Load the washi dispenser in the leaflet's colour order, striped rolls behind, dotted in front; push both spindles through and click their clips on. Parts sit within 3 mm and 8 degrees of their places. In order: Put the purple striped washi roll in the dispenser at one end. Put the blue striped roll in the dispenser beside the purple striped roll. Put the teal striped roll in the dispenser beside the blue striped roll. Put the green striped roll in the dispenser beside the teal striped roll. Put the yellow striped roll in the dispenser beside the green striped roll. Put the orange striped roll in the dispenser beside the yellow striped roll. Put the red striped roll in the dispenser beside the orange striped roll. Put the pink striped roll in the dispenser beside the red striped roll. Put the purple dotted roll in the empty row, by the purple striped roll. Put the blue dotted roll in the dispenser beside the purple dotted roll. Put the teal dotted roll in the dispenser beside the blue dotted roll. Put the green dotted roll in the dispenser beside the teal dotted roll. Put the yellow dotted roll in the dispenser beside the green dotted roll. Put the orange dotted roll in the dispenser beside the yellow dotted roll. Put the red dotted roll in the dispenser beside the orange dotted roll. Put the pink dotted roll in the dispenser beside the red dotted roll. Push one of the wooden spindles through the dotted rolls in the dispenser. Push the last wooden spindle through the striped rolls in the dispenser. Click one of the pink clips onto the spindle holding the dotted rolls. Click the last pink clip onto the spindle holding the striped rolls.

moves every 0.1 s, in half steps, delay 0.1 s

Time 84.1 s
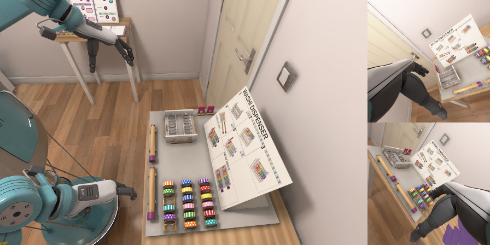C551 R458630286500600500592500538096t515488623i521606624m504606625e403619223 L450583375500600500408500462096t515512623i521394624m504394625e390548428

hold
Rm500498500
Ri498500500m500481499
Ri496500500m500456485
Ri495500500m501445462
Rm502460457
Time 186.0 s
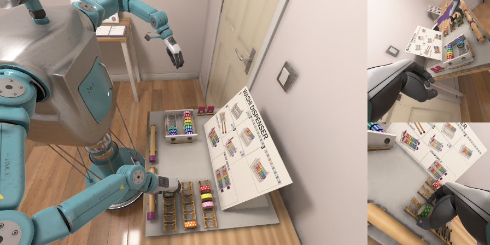C551 R495679309500600499600500508030t516515625i515578626m506544574e426597260 L499636461517599502436509576016t516469624i524438625m506438625e421583524

R502510499t500502500i500498500
Rt500506499i501494499m500500499
Rt500511498i501490498m500500497
Rt500514497i501487497
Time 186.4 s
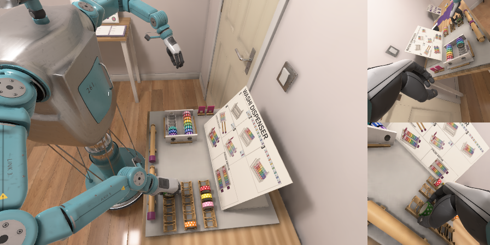C551 R495680309500600499600500508022t515521624i516572625m506544573e426597261 L499636461517599502436509576016t516469624i524438625m506438625e421583524

Rm500500497
R498498501t501513498i501487498m500500497
R498484501t501512498m500500497
R500466500m500500497
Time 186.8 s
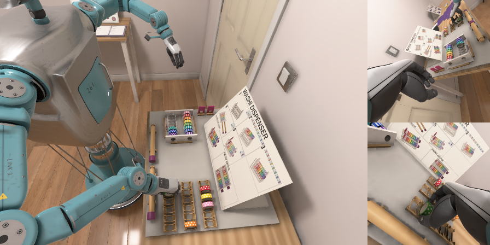C551 R495679309500600499600500508021t515522624i515572625m507544569e426597260 L499636461517599502436509576016t516469624i524438625m506438625e421583524

R502440503m500500497
R500424512
R501436537498500501500m500500497e514480501
R501460564494500501500
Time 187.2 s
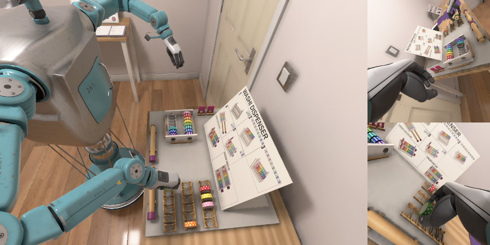C551 R495666313500600499600500508021t515522624i515572625m507544566e425592259 L499636461517598502436509576016t516469624i524438625m506438625e421583524

R501482590491498501500
R501494606490500499500m500501498
R501500613490500499500
R501500613490500499500e591542577
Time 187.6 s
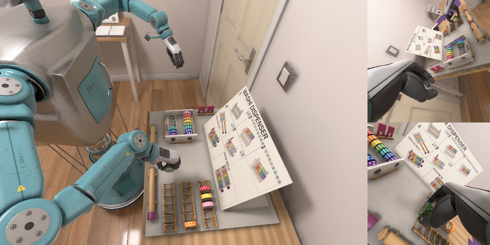C551 R495664333501600492600500508021t515522624i515572625m507545563e441600269 L499636461517599502436509576016t516469624i524438625m506438625e421583524

R501498613490500499500e588538587
R501498613490500499500e583534598
R499500614490500499500e574532607
R501500613492500498500e564526613
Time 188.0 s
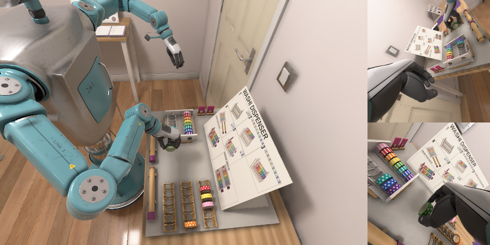C551 R495663354501599486600500508021t515522624i515572625m507545563e455606284 L499636461517599502436509576016t516469624i524438625m506438625e421583524

R500500611492498498500e552522618
R500498611490498499500e543518621
R500498611491500501500e532512623
R501500606493500500500e522508617
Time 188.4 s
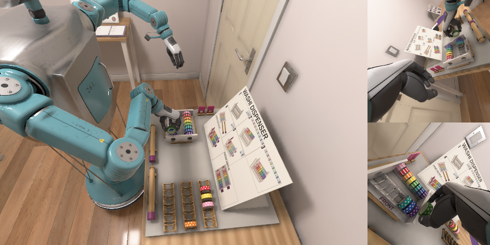C551 R495663380502598478600500509021t515522624i515572625m507545563e468611315 L499636461517599502436509576016t516469624i524438625m506438625e421583524

R499506586493500500500e510506596
R499516561495500499500
R500534528
R503552501
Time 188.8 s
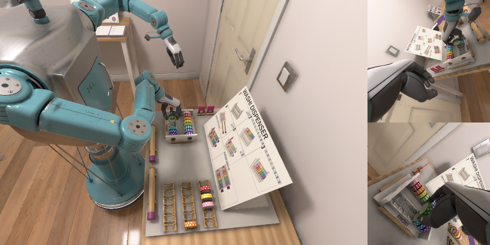C551 R496667394502597474600500508021t515522624i515572625m507545563e469613331 L499636461517599502436509576016t516469624i524438625m506438625e421583524

R502548487
R501530486
R499514491
hold
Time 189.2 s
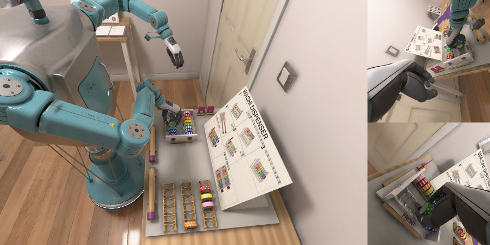C551 R496674391502597474600500509021t515522624i515572625m507545563e467616329 L499636461517599502436509576016t516469624i524438625m506438625e421583524

hold
hold
R501510497
R501518495498498501500
R501514497
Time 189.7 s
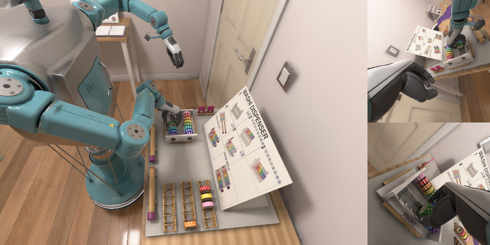C551 R496676391502597474600500509021t515522624i515572625m507545563e467617328 L499636461517599502436509576016t516469624i524438625m506438625e421583524

R499504505502500499500
R499502505509500499500
R500502500514500501500
R500502493520500502500e498500462
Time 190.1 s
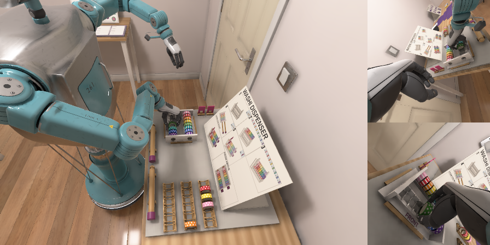C551 R496677391502598479600500509021t515522624i515572625m507545563e466618326 L499636461517599502436510576016t516469624i523438625m506438625e421583524

R501500490527500503500
R501500490527500503500
R501502490523500503500t501509498i502490498
R500506493514500501500t500503500i500497500
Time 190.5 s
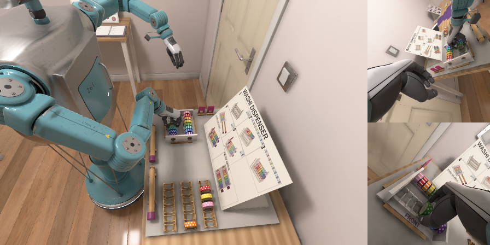C551 R496677390500600497600500509021t515522624i515572625m507545563e464619316 L499636461517599502436510576016t516469624i524438625m506438625e421583524

R501510497t500499500i500501500
Rt500499500
Rt500499500i500502500
Rt500498500i500502500
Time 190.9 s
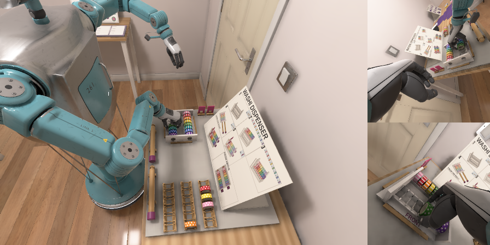C551 R496678390500600500600500509025t515519624i515573626m507545563e463620315 L499636461517599502436509576016t516469624i524438625m506438625e421583524

Rt500495500i500506500m500499502
Rt500495500i500505500m500499505
Rt500497500i500503500m500498507
R500498500m500499507
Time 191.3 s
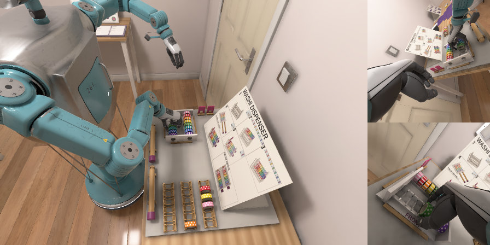C551 R496678390500600499600500509031t515515624i515579626m507543568e463620315 L499636461517599502436509576016t516469624i523438625m506438625e421583524

R500486493m500500506
R503470485
R507454468
R512446453m500500501e507464452
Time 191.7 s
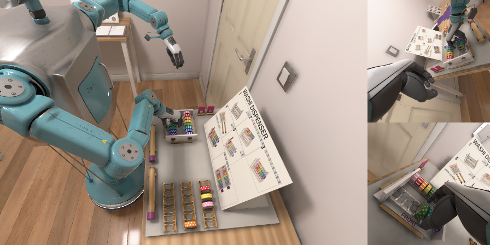C551 R496674388500600500600500509031t515514624i515579626m507543573e464618313 L499636461517599502436510576016t516469624i524438625m506438625e421583524

R525460432e498462437
R536482414e486468425
R541496404e476472419
R545500402e472472424
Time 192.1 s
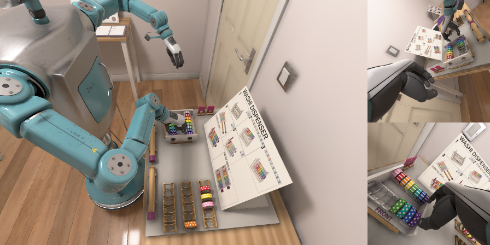C551 R503667370500600499600500509031t515514624i515579626m507543574e462610296 L499636461517599502436509576016t516469624i524438625m506438625e421583524

R546500401e469470430
R544500400
R544500400
R545500402
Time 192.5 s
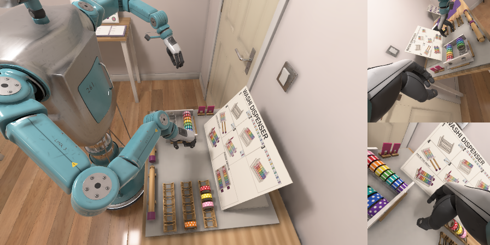C551 R511667351500600500600500509031t515514624i515579626m507543574e457606285 L499636461517599502436510576016t516469624i523438625m506438625e421583524

R546498401
R546500401
R544500400e477474469
R543500403e483474475
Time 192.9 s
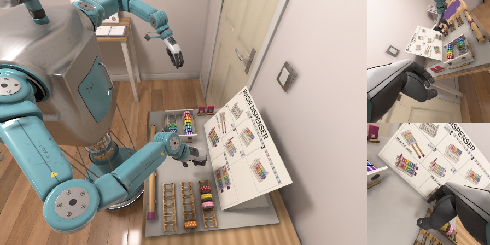C551 R522667328500600500600500509031t515514624i515579626m507543574e449600274 L499636461517599502436510576016t516469624i524438625m506438625e421583524

R543500403e487478482
R542504409
R535514424
R524530446
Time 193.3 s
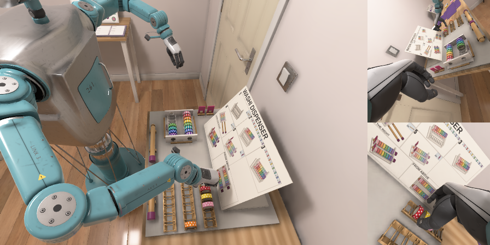C551 R531668309500600500600500509031t515514624i515579626m507543574e447596272 L499636461517599502436509576016t516469624i523438625m506438625e421583524

R513532471
R505526488500500500500
R501514497
hold
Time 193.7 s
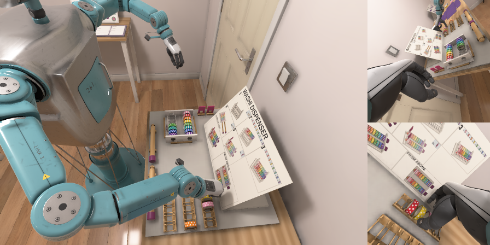C551 R533674305500600500600500509031t515514624i515579626m507543574e447599273 L499636461517599502436509576016t516469624i524438625m506438625e421583524

hold
hold
R498512501
R498524501
R499528503
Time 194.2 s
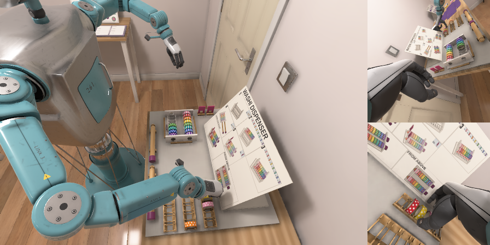C551 R532675305500600500600500509031t515514624i515579626m507543574e448600274 L499636461517599502436509576016t516469624i524438625m506438625e421583524

R501524502t500503500i500496500
R500518500t500509500i500491500
R500512500t500501500i500497500
Rt501506499i501494499m500500499
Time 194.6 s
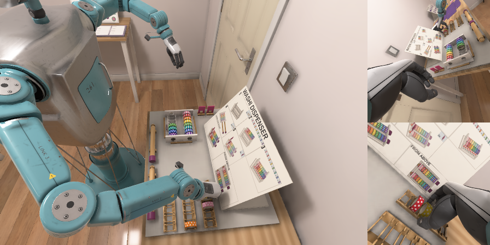C551 R532680305500600500600500509024t515519625i515574626m507543574e448602275 L499636461517599502436509576016t516469624i524438625m506438625e421583524

R500502500t501510498i501490498m500500497
Rt501515497i502486497
Rt501513498m500500497
R500496500m500500497
